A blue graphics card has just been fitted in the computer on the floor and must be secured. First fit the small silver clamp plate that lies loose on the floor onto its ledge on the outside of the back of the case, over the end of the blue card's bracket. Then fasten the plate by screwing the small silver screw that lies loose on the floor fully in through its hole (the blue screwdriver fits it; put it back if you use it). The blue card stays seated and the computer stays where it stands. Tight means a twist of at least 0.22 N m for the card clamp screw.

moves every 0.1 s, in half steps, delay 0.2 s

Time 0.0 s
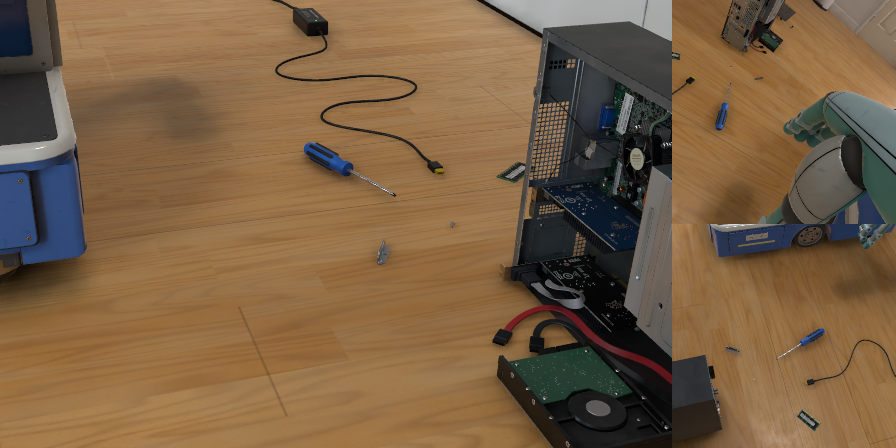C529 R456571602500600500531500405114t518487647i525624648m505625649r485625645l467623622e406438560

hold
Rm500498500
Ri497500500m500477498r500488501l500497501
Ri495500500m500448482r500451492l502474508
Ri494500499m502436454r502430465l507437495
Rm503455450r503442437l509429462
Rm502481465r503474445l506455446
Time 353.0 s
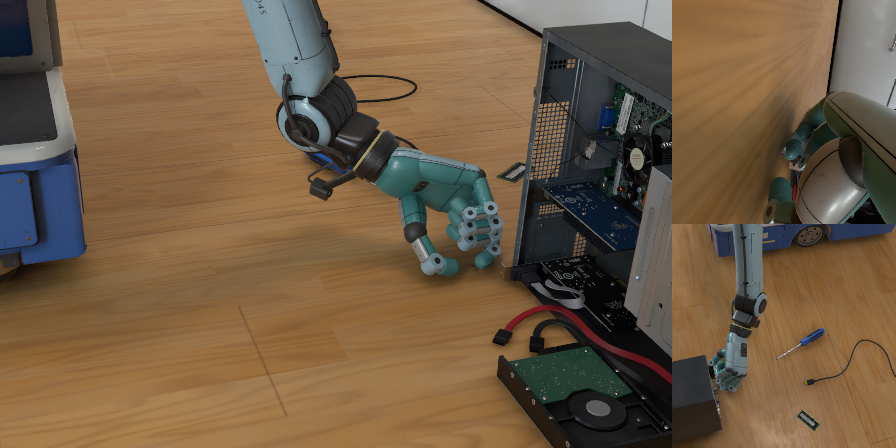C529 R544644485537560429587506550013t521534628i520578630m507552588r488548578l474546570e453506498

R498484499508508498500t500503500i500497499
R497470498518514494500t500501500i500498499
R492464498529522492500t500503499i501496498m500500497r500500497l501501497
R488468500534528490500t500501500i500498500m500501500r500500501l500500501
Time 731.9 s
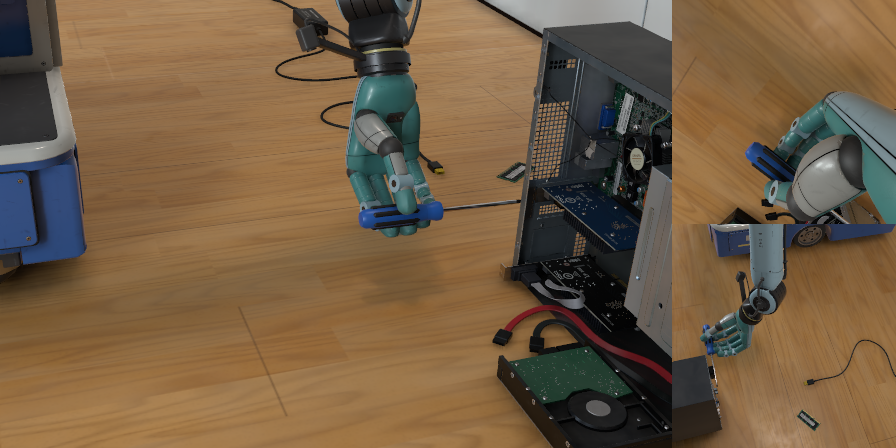C529 R522622480533536412481593531018t518538648i525575649m504574649r486571645l467571630e463478508

R499502502476498493500
hold
hold
hold
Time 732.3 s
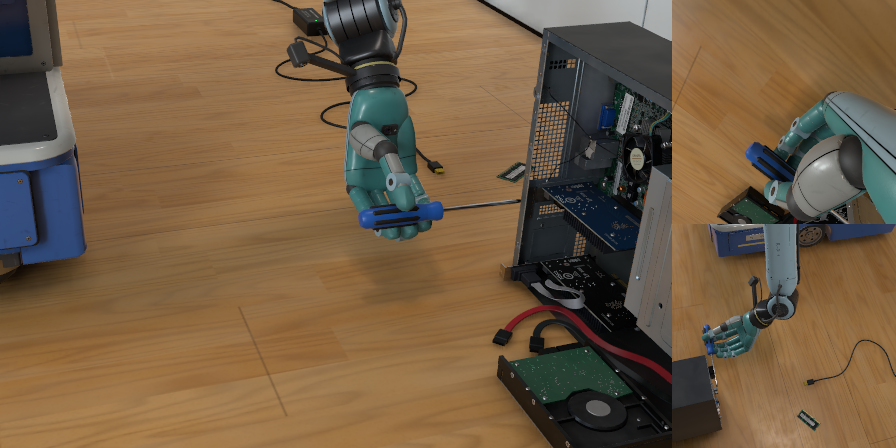C529 R521622480534519408486598516018t518538648i525575649m504574649r486571645l467571630e459487511

hold
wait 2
R504500498
R508500495
hold
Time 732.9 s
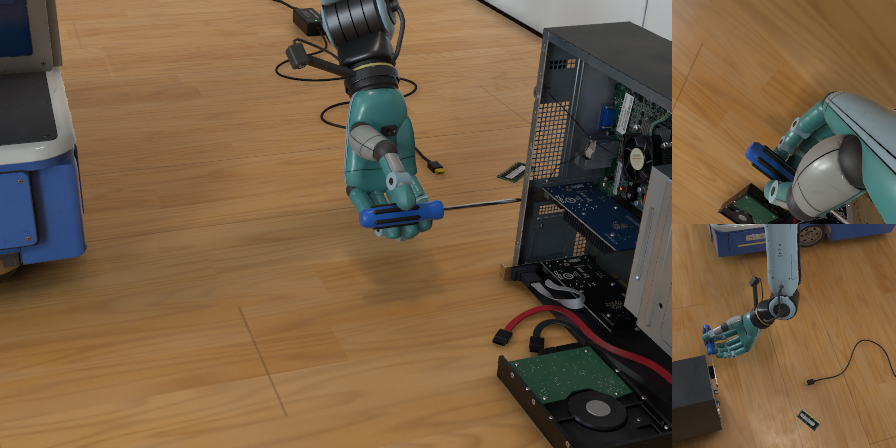C529 R521622480535519408486598515018t518538648i525575649m504574649r486571645l467571630e458488512

hold
hold
hold
hold
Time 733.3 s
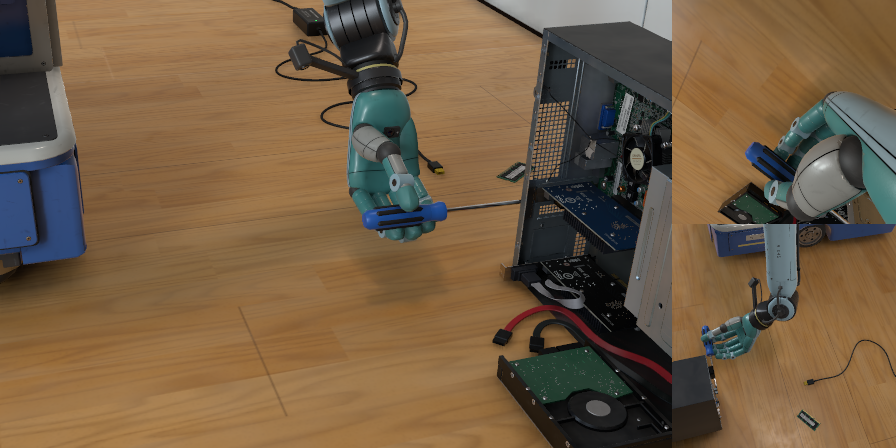C529 R522622480535518408486598515018t518538648i525575649m504574649r486571645l467571630e459488511

R503498499
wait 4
R502498501
hold
R503498502
hold
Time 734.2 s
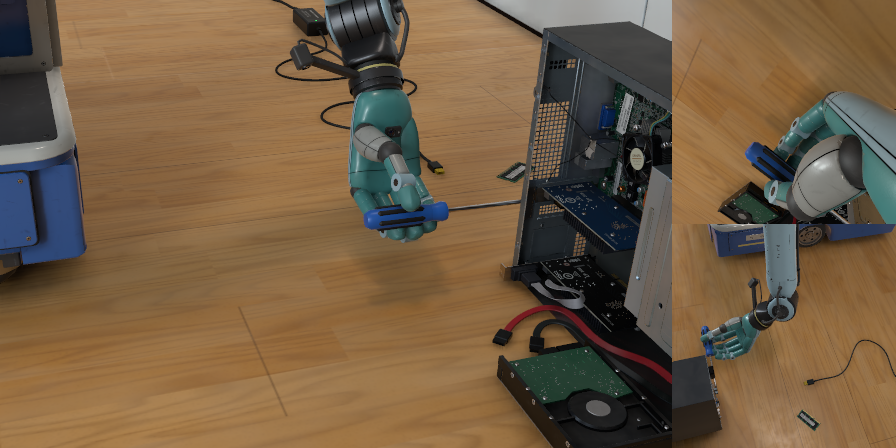C529 R523622480535519408486598514018t518538648i525575649m504574649r486571645l467571630e459488511

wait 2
R503496499514500504500
R503492499528500508500
R504490498540500511500
R503488495545502514500
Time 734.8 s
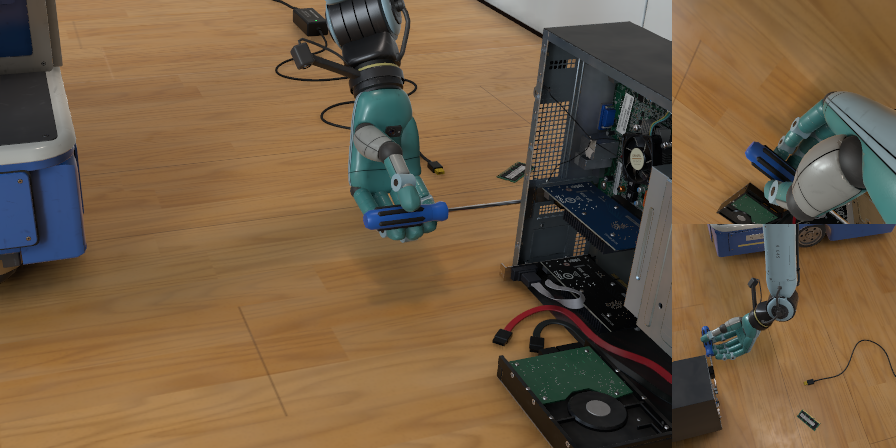C529 R523622480535524409485597519018t518538648i525575649m504574649r486571645l467571630e460485510

R503488495547502515500
R504488493549502516500
R504490493550500514500
R505490491547500512500
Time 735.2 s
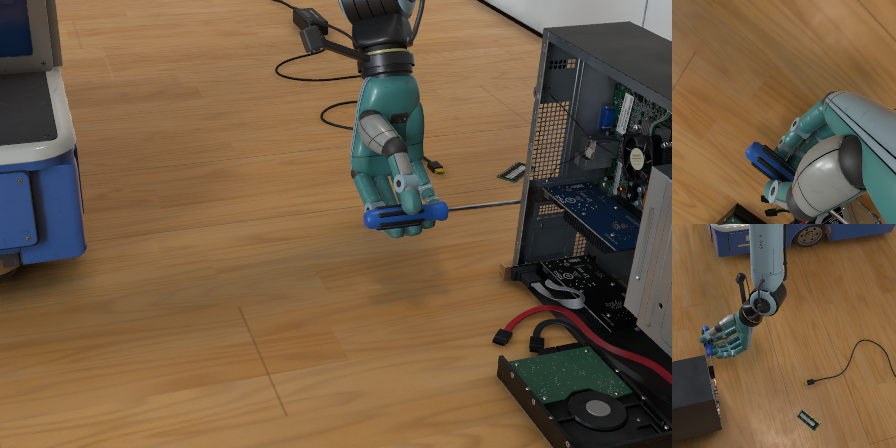C529 R523622480532547417477588541018t518538648i525575649m504574649r486571645l467571630e467472504

R504492493534502509500
R505494496520502505500
R504496498
hold
